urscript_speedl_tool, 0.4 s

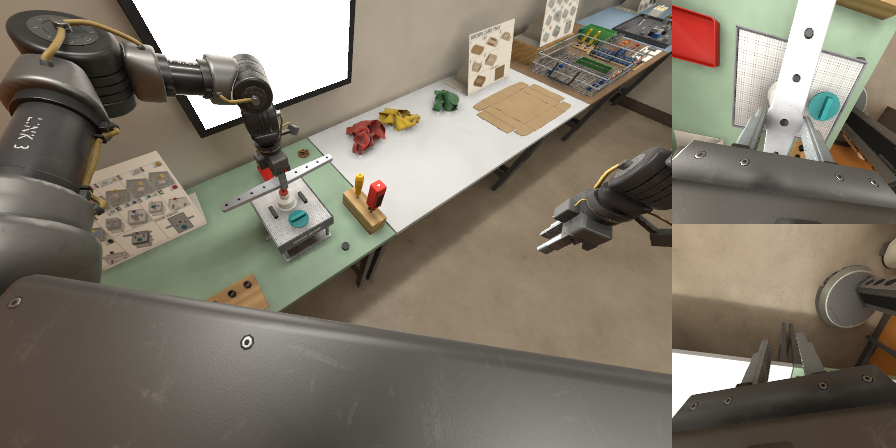R 488 464 234, 0 100 0, -55 0 -83, 35. L -174 523 475, 0 100 -1, 57 -1 -82, 47. Base. Camera 1599, 0 86 52, 100 0 0

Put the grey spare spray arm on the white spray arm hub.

speedl(in_tool([0.000, 0.000, 0.000, 0.00, 0.00, 0.00]), a=5) # right
rq_move(173) # right
speedl(in_tool([0.002, -0.001, 0.006, 0.00, 0.00, 0.00]), a=5) # left
rq_move(168) # left
set_base([0.000, 0.000, 0.000])
